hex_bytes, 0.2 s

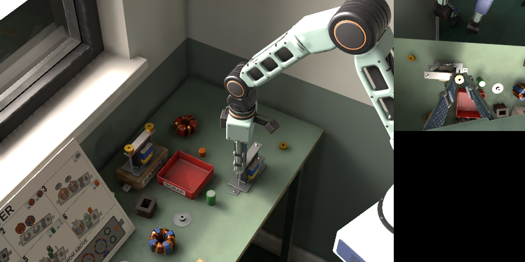R 82 1252 1084, 1 100 0, -23 0 -97, 22. Camera 2120, -2 72 69, 100 3 0

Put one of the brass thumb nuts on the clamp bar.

8067F88018037EBD08E59
